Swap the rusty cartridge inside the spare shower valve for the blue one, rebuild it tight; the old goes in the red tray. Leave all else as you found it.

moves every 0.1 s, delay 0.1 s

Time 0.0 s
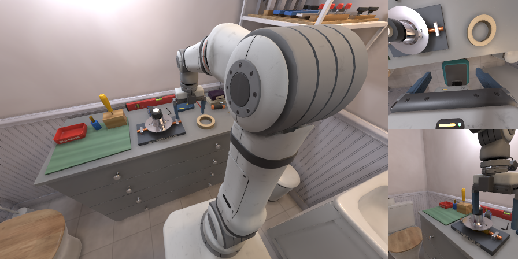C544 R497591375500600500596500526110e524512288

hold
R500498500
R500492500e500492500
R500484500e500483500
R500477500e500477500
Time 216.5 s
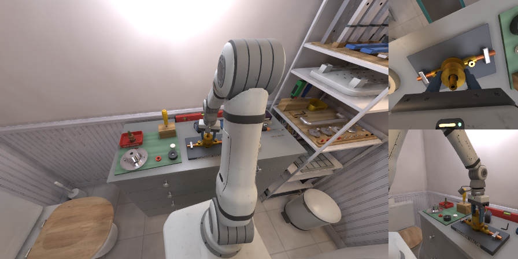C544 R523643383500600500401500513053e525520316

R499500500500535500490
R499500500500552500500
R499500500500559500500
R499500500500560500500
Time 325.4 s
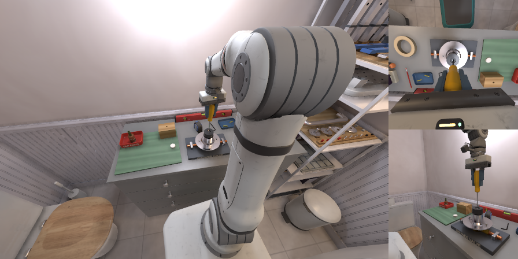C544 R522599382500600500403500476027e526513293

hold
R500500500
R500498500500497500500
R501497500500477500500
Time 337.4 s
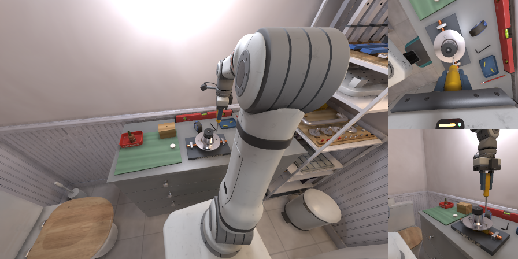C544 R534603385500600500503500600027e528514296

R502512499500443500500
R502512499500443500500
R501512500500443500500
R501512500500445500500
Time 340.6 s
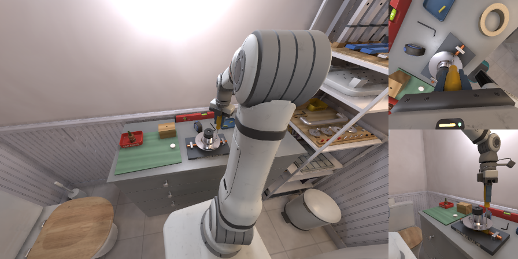C544 R535616385500600500580500440027e529515302

R500503499500545500500
R500503500500555500500
R500503500500556500500
R500503500500556500500
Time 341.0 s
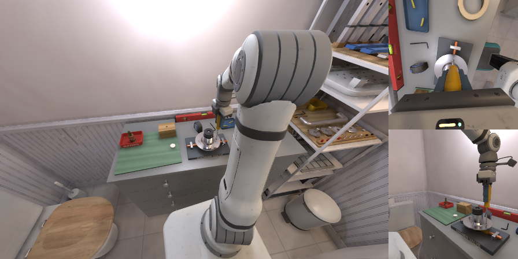C544 R536616385500600500532500405027e529515302

R500503500500556500500
R499503500500557500500
R499503500500557500500
R499503500500556500500
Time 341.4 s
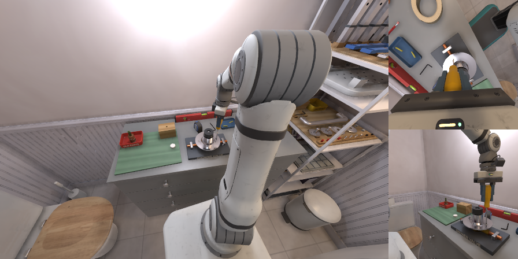C544 R535616385500600500455500411027e529515302

R500503500500556500500
R500503500500557500500
R499502500500553500500
R499500500500534500500
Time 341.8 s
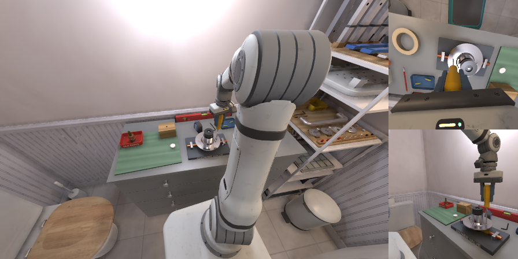C544 R535616385500600500405500470027e529515302

R500498500500510500500
R500498499500479500500
R500498499500455501500
R500499500500443501500
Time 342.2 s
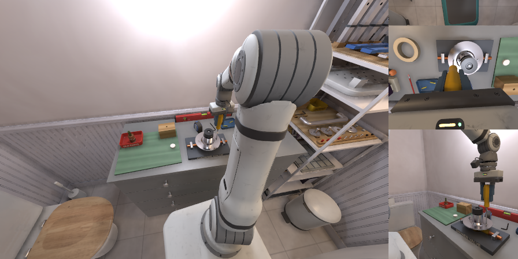C544 R535615384500600500405500468027e529515301

R500499500500440500500
R500500500500439500500
R500500500500440500500
R501500500500440500500
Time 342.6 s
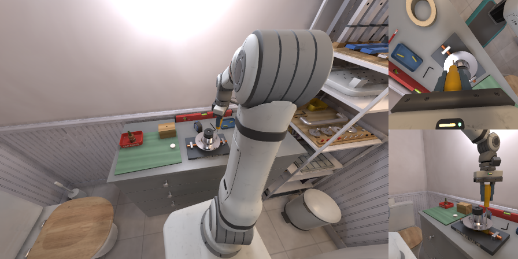C544 R535615384500600500463500407027e529515301

R501499500500440500500
R500499500499439500500
R500500501499439500500
R500500501500440500500
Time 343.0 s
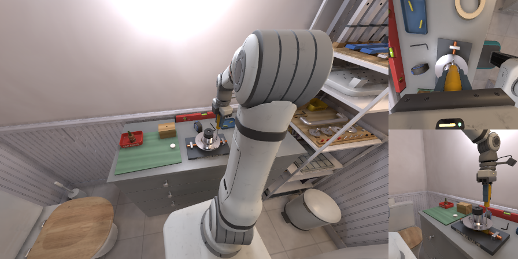C544 R535615385500600500547500412027e529515301

R500500500500440501500
R500499499500440500500
R500500500500439500500
R499500500500439500500
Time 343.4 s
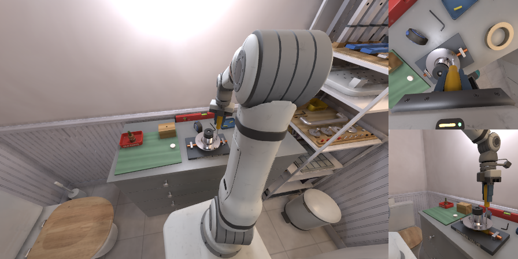C544 R535615385500600500598500478027e529515301

R500500500499440500500
R500499500499440500500
R500499500500440500500
R499500500500440500500
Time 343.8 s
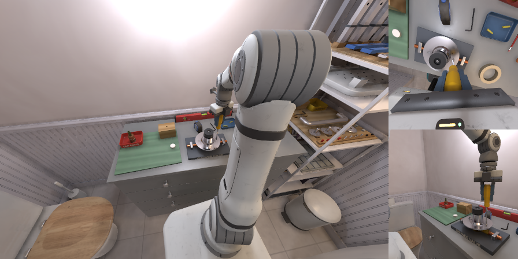C544 R535615385500600499579500561027e529515302

R499500500500439500500
R500500500500439500500
R500500500500444501500
R500502499500464500500
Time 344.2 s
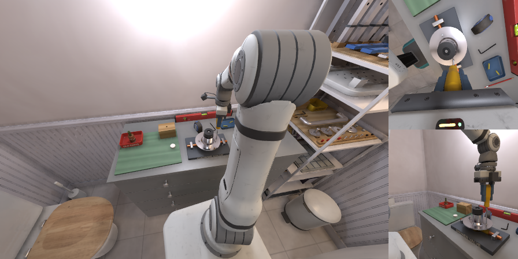C544 R535615385500600500505500600027e529515302

R500504500500490500500
R500503500500521500500
R500503500500546500500
R500503500500559500500
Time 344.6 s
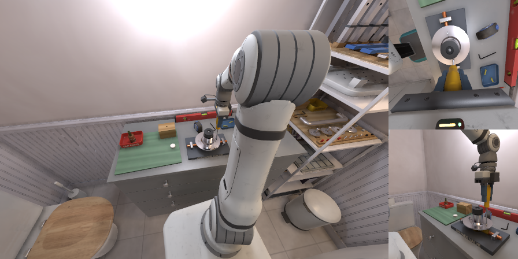C544 R535616385500600500505500600027e529515302

R500503500500561500500
R501503500500561500500
R501503500500562500500
R500503500500562500500
